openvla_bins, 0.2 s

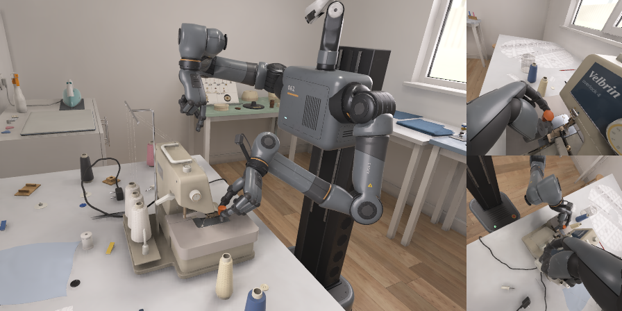R -147 -130 928, -49 61 62, 50 78 -36, 0, tips 35 77 95, 30 110 121, 6 40 65, -13 38 60. L -23 146 803, -75 66 9, -35 -51 78, 6, tips 16 -31 123, 25 -62 125, 6 -45 64, -14 -43 56. Base. Camera 1312, 6 -92 -38

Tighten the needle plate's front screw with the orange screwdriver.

128 128 128 128 128 128 0 128 128 128 128 128 128 128 128 128 128 128 128 127 127 129 129 104 118 0 128 128 128 128 128 128 128 128 128 128 128 128 128 128 128
